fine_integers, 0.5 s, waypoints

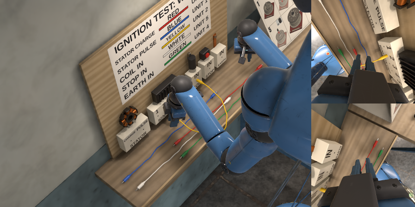R 529 -326 979, 17 -23 -96, -82 -58 -1, 18. L 549 116 979, 23 9 -97, 80 -58 14, 18. Base. Camera -299 869 2397, 51 -41 -75, -73 -67 -12
52851,-32563,97909,26553,-13740,3977,1773,54861,11585,97871,27413,14275,3762,1808,0,0,0

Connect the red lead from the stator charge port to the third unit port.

50869,-38585,96281,23250,-18111,3353,1773,53412,13057,97644,24382,19074,3261,1808,5,0,0
